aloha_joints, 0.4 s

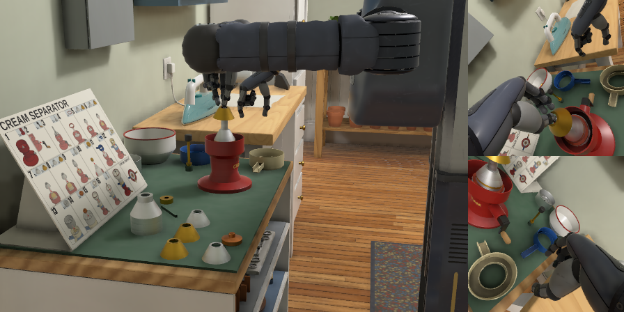R joints 92 100 -105 119 85 -41 -4, 425 -413 158, 0 -1 -100, 92 40 0, 37, tips 15 11 125, 15 83 126, 7 43 74, -10 40 66, -21 39 60. L joints 89 8 -90 103 55 -60 52, 470 -172 238, 8 -10 -99, -61 78 -13, 3, tips 15 -37 124, 24 -55 126, 5 -55 125, -10 -43 55, -22 -42 50. Torso joints 705. Base. Camera 156 1319 517, 18 -95 -27, -98 -19 0
[1.546, 0.131, -1.562, 1.794, 0.952, -1.052, 0.915, 0.03, 0.015, -0.037, 0.124, 0.024, -0.055, 0.126, 0.005, -0.055, 0.125, -0.010, -0.043, 0.055, -0.022, -0.042, 0.050, 1.610, 1.740, -1.840, 2.082, 1.486, -0.723, -0.077, 0.39, 0.015, 0.011, 0.125, 0.015, 0.083, 0.126, 0.007, 0.043, 0.074, -0.010, 0.040, 0.066, -0.021, 0.039, 0.060, 0.705, 0.000, 0.000, 0.000]

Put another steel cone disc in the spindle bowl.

[1.564, 0.122, -1.582, 1.774, 1.020, -1.065, 0.892, 0.40, 0.015, -0.019, 0.124, 0.024, -0.074, 0.126, 0.005, -0.074, 0.126, -0.010, -0.041, 0.061, -0.022, -0.040, 0.055, 1.607, 1.738, -1.845, 2.080, 1.482, -0.716, -0.076, 0.39, 0.015, 0.011, 0.125, 0.016, 0.083, 0.126, 0.007, 0.044, 0.073, -0.010, 0.040, 0.066, -0.021, 0.040, 0.059, 0.707, 0.000, 0.000, 0.000]
